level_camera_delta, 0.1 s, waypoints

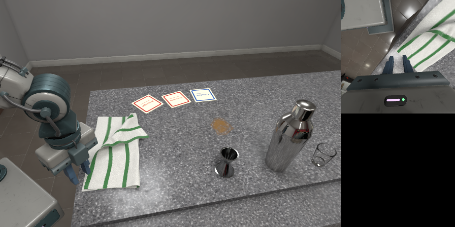R -208 450 319, 2 100 0, 57 -1 82, 25. Camera 518, 2 63 78, 100 -3 0

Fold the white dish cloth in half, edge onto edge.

R500497501501500501500
